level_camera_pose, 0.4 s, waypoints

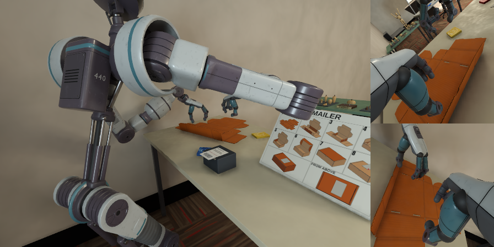R 262 328 1204, -6 99 13, -40 -14 91, 34, tips 24 21 139, 23 96 141, 8 54 93. L 65 375 1303, 9 100 2, -99 9 -14, 67, tips 21 -15 153, 30 -101 155, 6 -104 155. Base. Camera 481, -3 29 96, 100 9 0
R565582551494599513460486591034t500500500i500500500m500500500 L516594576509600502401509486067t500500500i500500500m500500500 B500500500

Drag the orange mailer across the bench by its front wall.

L509602566512599506417514446041t500486500i500512500m500514500
